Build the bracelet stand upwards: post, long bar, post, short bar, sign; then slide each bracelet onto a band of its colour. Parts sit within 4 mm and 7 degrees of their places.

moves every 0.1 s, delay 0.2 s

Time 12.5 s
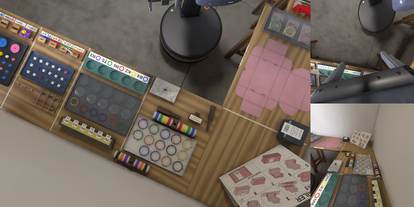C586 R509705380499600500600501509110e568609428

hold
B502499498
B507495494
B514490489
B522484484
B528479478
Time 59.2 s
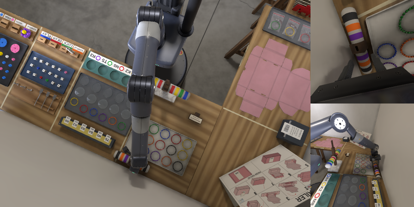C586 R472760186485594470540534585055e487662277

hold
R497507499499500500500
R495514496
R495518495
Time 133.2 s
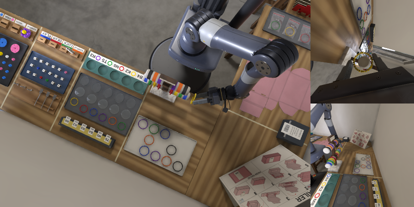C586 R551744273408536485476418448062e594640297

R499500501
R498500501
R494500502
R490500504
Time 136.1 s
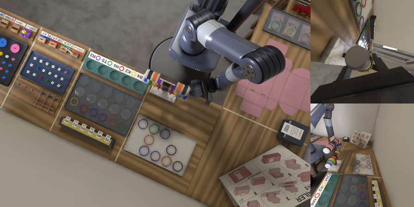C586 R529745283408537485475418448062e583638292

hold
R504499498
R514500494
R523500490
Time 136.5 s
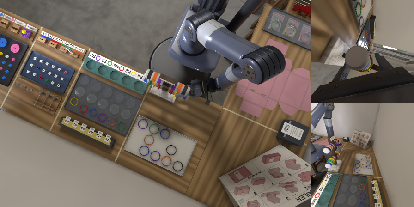C586 R529745283408537485475418449077e584638292

R529500488
R529500486
R526501485498501498500
R516502482493504496500
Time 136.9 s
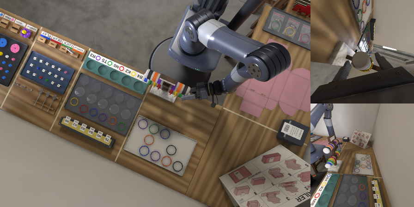C586 R540745278408537485475418449077e590639295

R504504479487507493500
R492506477483510490496
R483507476480512488500
R478507476479513487500
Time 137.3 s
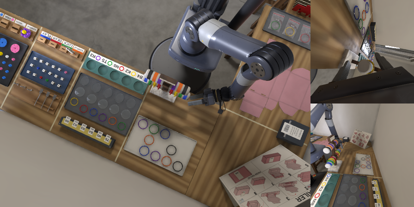C586 R545746269410542486465414463077e587639293

R476508478479513487500
R474509479479513487500
R472509480479513487500
R471509480479513488500
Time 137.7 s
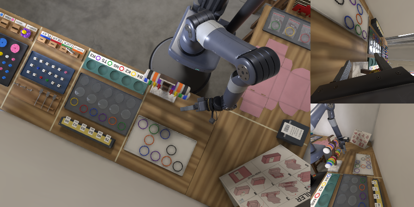C586 R536750259417554489445416499073e574637289

R472509480480513488500
R472509480480513487500
R471508480479513488500
R471508480479513488500
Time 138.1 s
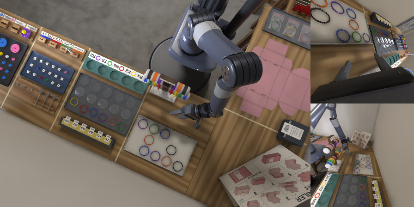C586 R523754250426565486435433535073e560636287

R470509480479513487500
R470509480480513487500
R471509480480514487500
R473509481481513488500
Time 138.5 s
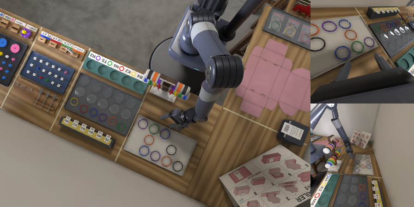C586 R510758241435573478435462566073e547637285

R475510483482513489500
R480510486486510491500
R487511491491507494500
R494508496495503497500
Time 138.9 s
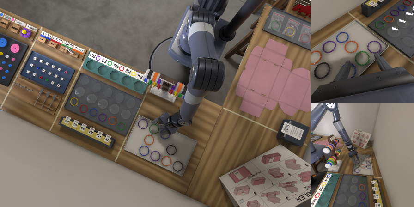C586 R498762233443576470446493584073e537640283

R498504499498501499500
hold
hold
hold
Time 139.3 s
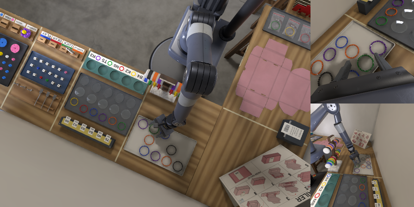C586 R495765231445577468450501587073e535643282

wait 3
R500499501
hold
hold
R500505502
R499512503500500501500
R498515502
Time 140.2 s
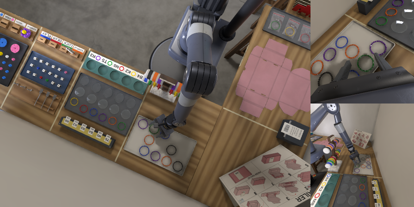C586 R496767231445577468450500586073e535643282

R499513501
R500511501
R500508501
R500505501
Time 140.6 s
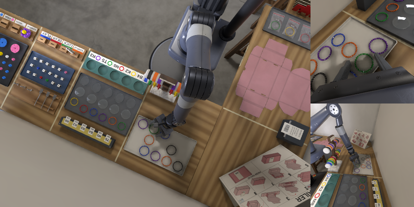C586 R495772231444576468450500586073e535648278

hold
R500500501500500500486
hold
hold
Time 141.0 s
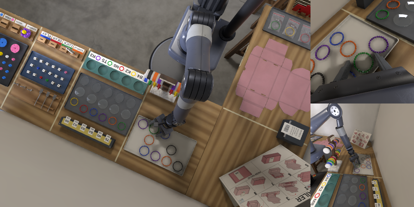C586 R495773231444576467450500586068e535649278

hold
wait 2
R500490502
R502481503502499501500
R510479507506495504500
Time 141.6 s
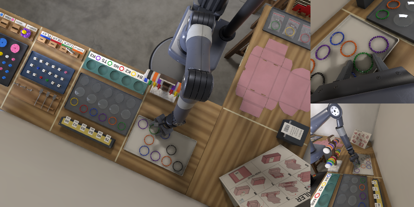C586 R495773231444576468450500586062e535648278

R518482511510492508500
R525484515514489512500
R530486518518487514500
R532487519519486514500
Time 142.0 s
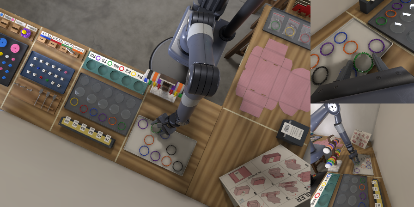C586 R501765234440575471443486581062e543642282

R531488519519486514500
R532488519520486515500
R532489518520487514500
R533489519520487514500
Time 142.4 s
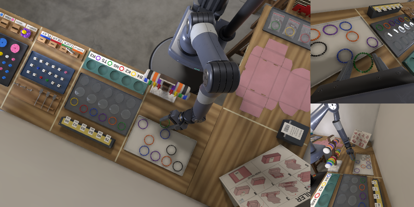C586 R515759242430568478435452558062e557640283

R532489519520487514500
R531489520521487514500
R530488520520487514500
R530488520520487514500
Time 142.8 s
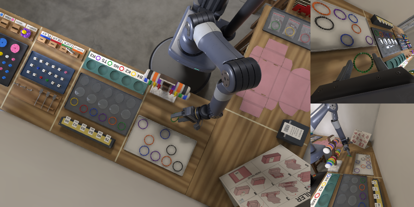C586 R532754251419557483441422521062e572640285

R528488521521488514500
R526488524521489514500
R525488526521489514500
R520489527519491513500
